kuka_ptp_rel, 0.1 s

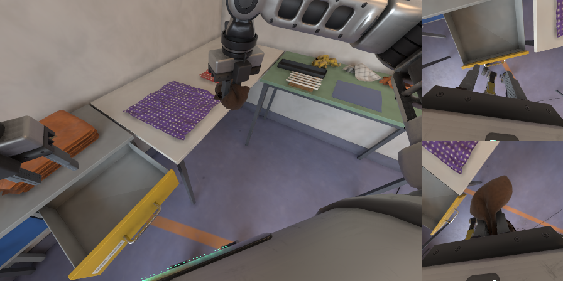R joints 99 46 -85 110 94 -96 61, 427 -173 1091, 10 0 -100, 5 -100 1, 15. L joints 126 67 -118 134 97 -83 75, 337 245 1061, 12 2 -99, 20 -98 1, 55. Torso joints 466. Base. Head -17 52. Camera 112 -22 1332, 59 -18 -78, -30 -96 0

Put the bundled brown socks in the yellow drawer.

R: PTP_REL {A1 0.02, A2 -0.09, A3 -0.01, A4 -0.01, A5 0.00, A6 -0.03, A7 0.08}
R: GRIP(9.1)
L: PTP_REL {A1 0.00, A2 0.13, A3 -0.02, A4 0.01, A5 -0.03, A6 -0.01, A7 -0.10}
SET_base({forward 0.0, left 0.0, turn_left 0.49})
